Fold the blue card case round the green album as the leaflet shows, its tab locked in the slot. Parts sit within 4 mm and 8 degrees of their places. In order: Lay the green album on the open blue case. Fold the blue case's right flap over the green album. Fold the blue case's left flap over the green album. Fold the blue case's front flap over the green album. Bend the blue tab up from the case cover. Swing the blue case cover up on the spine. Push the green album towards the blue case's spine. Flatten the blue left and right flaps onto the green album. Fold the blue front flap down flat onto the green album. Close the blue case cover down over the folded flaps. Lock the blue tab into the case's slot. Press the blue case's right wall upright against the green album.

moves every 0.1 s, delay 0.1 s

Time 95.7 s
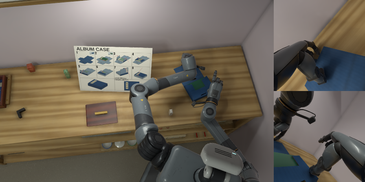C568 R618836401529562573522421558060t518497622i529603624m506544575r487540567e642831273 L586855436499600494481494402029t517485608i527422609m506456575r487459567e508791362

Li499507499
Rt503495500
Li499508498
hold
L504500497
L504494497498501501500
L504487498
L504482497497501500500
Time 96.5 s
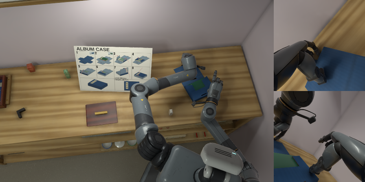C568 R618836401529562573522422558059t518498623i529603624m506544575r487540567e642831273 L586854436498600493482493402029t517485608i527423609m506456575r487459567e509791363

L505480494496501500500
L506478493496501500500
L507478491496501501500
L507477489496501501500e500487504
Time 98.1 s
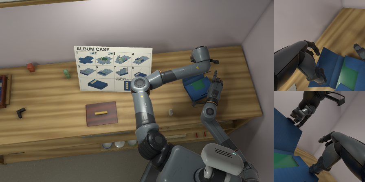C568 R618835401529562573523421558059t519498623i529603624m506544575r487540567e642831273 L593826423495597477482477405028t517485608i527424609m506456575r487459567e510779366

L487528530
L488536526500500499500e506509499
L491539520
L493538514
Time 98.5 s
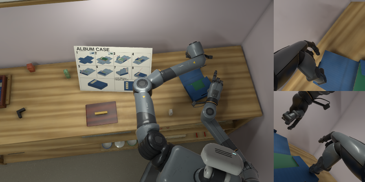C568 R618835401529562573523421558059t518498623i529603624m506544575r487540567e642831273 L588836434496597477481477404029t517485608i527423609m506456575r487459567e513782366

L496531508
L499517503
L500505501
hold
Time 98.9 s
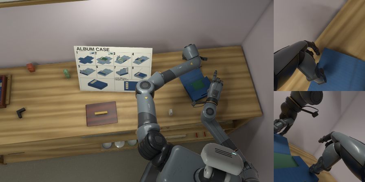C568 R618835401529562573523421558059t518498623i529603624m506544575r487540567e642831273 L586848438496597478481477404029t517485608i527423609m506456575r487459567e515786365

hold
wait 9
Rt501494498
hold
hold
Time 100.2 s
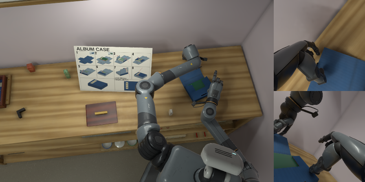C568 R618836401529562573523421557059t518498623i529603624m506544575r487540567e642831273 L586848438496597478481478404029t517485608i527423609m506456575r487459567e515786365

Rt501494499
hold
hold
hold
hold
hold
hold
hold
hold
hold
hold
hold
Rt500495499
hold
hold
hold
hold
hold
hold
hold
hold
hold
hold
Rt501494499
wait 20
Rt502494499
hold
hold
hold
hold
hold
hold
hold
hold
hold
hold
hold
Rt501494499
hold
hold
hold
hold
hold
hold
hold
hold
Rt500495499
hold
Rt500495500
hold
hold
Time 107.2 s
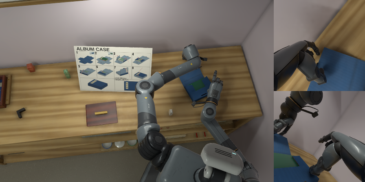C568 R618836401529562573523421557059t518498623i529603624m506544575r487540567e642831273 L586848438496597478481478404029t517485608i527423609m506456575r487459567e515786365

hold
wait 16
R500503500502498499500t501493498 L499503496
R499503499505497498500 L498506491
R499502497506498498500t501494499 L500506489
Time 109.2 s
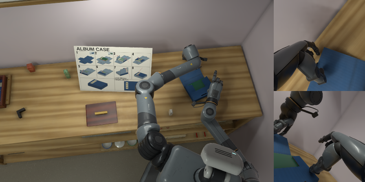C568 R617835401528561574522421557059t518498623i529603624m506544575r487540567e643831273 L586849438496597478481478404029t517485608i527423609m506456575r487459567e515787365

R499502497507499498500t501494499 L504502489
R499501497507499498500 L504492491501503500500
R499502497506500498500 L503481492502506500500
R499502498 L503477491502510498500
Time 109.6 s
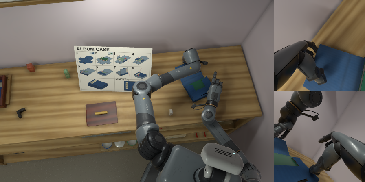C568 R617835399528553580518415550059t519498623i529603624m506544575r487540567e645830272 L587848433496598479480478405029t517485608i527423609m506456575r487459567e511787364

R500502499501500499500 L503478488502513495500
L503482486502514494500e476491496
R501505501 L503483484502514494500
L501485481501513493500
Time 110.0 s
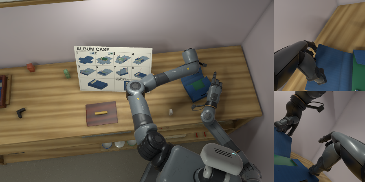C568 R616834399529550582517413547061t519496623i529603624m506544575r487540567e646830272 L588839428498599484462484409029t517485608i527422609m506456575r487459567e503784363

L497488479500513492500i500502499
Rt500497500 L488490477500512491500
L479493476499512491500
R502505500 L474499477498513491500
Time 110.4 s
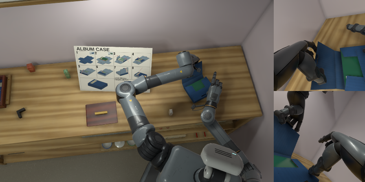C568 R616834399529550582517413547063t519494622i529603624m506544575r487540567e646830272 L586833418506599485444491418029t517485608i527423609m506456575r487459567e490781359

Rt499497499 L475507481497514490500
L484515485496514490500i500502500
L493520488496513491500t496499500e491500493
Rt498496499 L502517489497511494500t496499500
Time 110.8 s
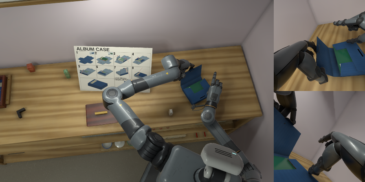C568 R617834399529550582517413547063t519494623i529603624m506544575r487540567e646830272 L576834409517597480428498430030t520485608i527421609m506456575r487459567e477778351

Rt499496500 L507508489500508498500i500502500
Rt499496500 L509504484503504503500
L509503482507501507500t498500500i500501500
Rt500498500 L509504483509500508500
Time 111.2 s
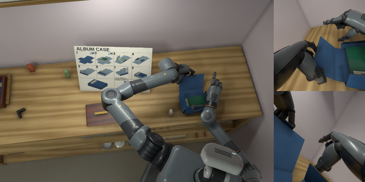C568 R616834399529550582517413547068t517489622i529603624m506544575r487540567e646830272 L578838403517596478420500439028t517484608i527425609m506456575r487459567e476778351

L509505486509500508500i500499500
L510506489508500509500t501500500i500498500
L511506492506500510500
L513506495504501510500m500500503
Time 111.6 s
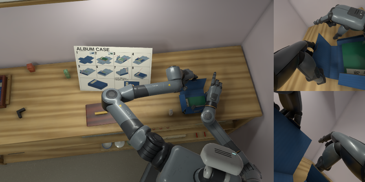C568 R616835399528550581517414548070t517487622i529603624m506544575r487540567e646830272 L581839397506599491420499440028t516484608i527424609m506456573r487459567e477779351

L514506497502502510500m500500504
L515504499501502507500
L515504501499502504500m500500504
L510504501m500499505
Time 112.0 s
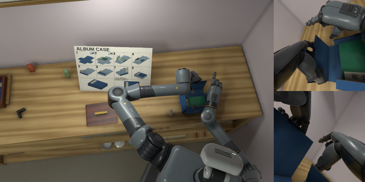C568 R616835399529550582517414547070t517487622i529603624m506544575r487540567e646830272 L586840396493600495419491442028t517484608i527423609m506457573r487459567e484782355

Lm500499502
Lm500500499
Lm500500498
R502503501
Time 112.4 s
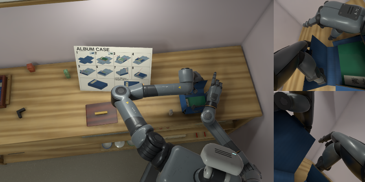C568 R616835399529550581517414547070t517487622i529603624m506544575r487540567e646830272 L588841396492599494419489443028t517484608i527423609m506456577r487459567e486783357

Lm500500499
R502498501t500505502i500495501 L500497503t500506506i500494507
R504490499t500511502i499489501 L500489507
R506478498498500500500i499490500 L500479509t500505505i500494506
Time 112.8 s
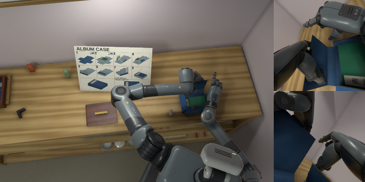C568 R617835399529551581517414548069t517487622i529602625m506544575r487540567e646830272 L588841396492599494419489442030t517485609i527422610m506456575r487459567e486783357

R506471497494499502500t500512501i499492499 L499471508t500502502i500499501
R506473498490498504500i500493493e503500499 L498471506502502498500t500501501
R504482499486495504500i500493493e507497501 L498479503504504494500
R503489499485492504500t500503496i500496493e511494502 L499485500505504491500
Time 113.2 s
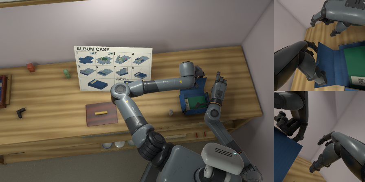C568 R619824398526559577519419555048t517502625i527589624m506544575r487540567e647830271 L588830400492600495418491443037t517490614i527417616m506456575r487459567e486778357

R503490498485491504500t500506491i500498495e515490505 L498486500506504490500
R501493498485491503500t500507496i500496498 L498487493505506493500
R499498500486492502500t500510502i499489497m500500498r500500498 L498488480502509498500
R499502502487492502500t500498501i500500499m500501500r500501500 L499497469500511501500
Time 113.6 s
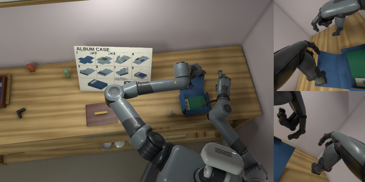C568 R620821397513576564514435574038t517508618i527583616m506544575r487540567e653826273 L587823399505600503414506450038t517491614i527417615m506456575r487459567e479776354

R499502502488492501500t500500495i500503500m500500501 L500509465501510503500
R499502501488492501500t500503497i500499500m500500499r500500499 L500521465502508504500e495502496
R498502501488493501500t499497497i500503500m500500501r500500501 L501528469502505504500
R498503501488493501500t500499501i500499500m500499500 L501524478
